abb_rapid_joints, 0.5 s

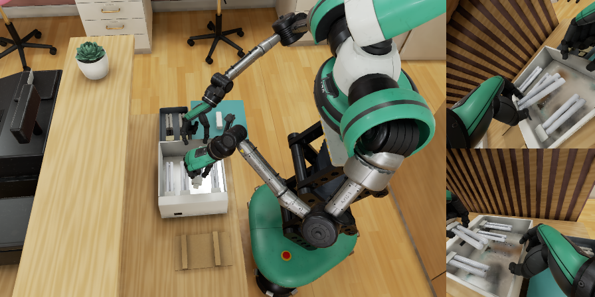R joints 26 48 -51 103 52 -27 52, 469 -67 100, -3 68 -73, 100 6 1, 32, tips 18 14 124, 15 79 126, 6 43 75, -10 40 66, -22 39 60. L joints 21 23 -36 116 5 -87 31, 460 100 149, 2 12 -99, -99 14 0, 12, tips 15 -28 124, 16 -64 125, 6 -45 62, -10 -43 56, -22 -42 51. Torso joints 343. Base. Camera 427 716 1134, -4 -58 -81, -100 4 2
T_ROB_R: MoveAbsJ [25.5,47.7,-51.4,102.7,51.6,-27.4,52.2], vmax, fine, tool0;
T_ROB_R: g_MoveTo 31.7;
T_ROB_R: Set_thumb [17.5,14.3,124.5];
T_ROB_R: Set_index [15.3,78.9,125.6];
T_ROB_R: Set_middle [5.7,43.1,74.6];
T_ROB_R: Set_ring [-10.0,40.3,66.0];
T_ROB_R: Set_little [-21.6,39.0,59.8];
T_ROB_L: MoveAbsJ [20.7,23.0,-36.4,115.7,5.3,-87.0,30.9], vmax, fine, tool0;
T_ROB_L: g_MoveTo 11.5;
T_ROB_L: Set_thumb [14.9,-28.0,124.2];
T_ROB_L: Set_index [15.7,-63.7,125.2];
T_ROB_L: Set_middle [6.2,-45.3,62.5];
T_ROB_L: Set_ring [-10.0,-43.2,55.8];
T_ROB_L: Set_little [-21.7,-41.5,51.3];
Set_torso [342.8];
Set_base [0.0,0.0,0.0];

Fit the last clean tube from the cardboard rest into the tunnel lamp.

T_ROB_R: MoveAbsJ [25.6,47.9,-51.9,101.7,52.4,-27.0,51.2], vmax, fine, tool0;
T_ROB_R: g_MoveTo 32.8;
T_ROB_R: Set_thumb [3.9,14.0,123.6];
T_ROB_R: Set_index [12.5,79.1,124.8];
T_ROB_R: Set_middle [5.7,43.1,74.7];
T_ROB_R: Set_ring [-10.0,40.2,66.3];
T_ROB_R: Set_little [-21.4,39.0,59.9];
T_ROB_L: MoveAbsJ [19.9,17.3,-41.3,108.3,-5.2,-87.6,42.6], vmax, fine, tool0;
T_ROB_L: g_MoveTo 0.0;
T_ROB_L: Set_thumb [16.9,-43.0,120.2];
T_ROB_L: Set_index [17.5,-50.6,121.1];
T_ROB_L: Set_middle [6.2,-44.6,63.0];
T_ROB_L: Set_ring [-10.1,-43.5,55.6];
T_ROB_L: Set_little [-21.0,-40.7,52.1];
Set_base [-0.1,-0.1,0.0];
